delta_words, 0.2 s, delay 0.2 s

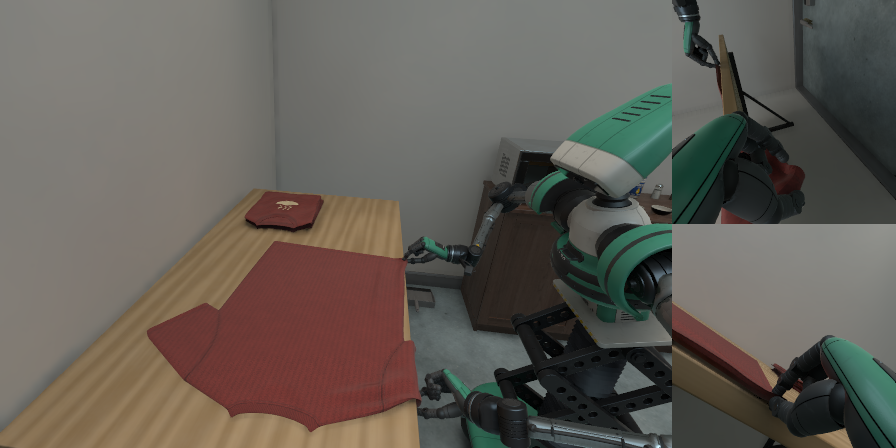R 272 620 1077, -80 58 11, -58 -81 8, 0, tips 17 41 123, 20 53 124, 7 44 63, -10 43 56, -22 41 51. L 225 702 573, -80 57 22, -29 -3 -96, 20, tips 15 -22 124, 15 -72 126, 6 -44 75, -10 -40 66, -21 -39 59. Base. Camera 1434, 2 42 91, 100 -4 0

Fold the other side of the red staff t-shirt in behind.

R right 0t500515494i500485494m500500500r500501500l500500500 L left 1 cw 4 open 8t500506500i500494500m500500500r500500500l500500499 B500500500
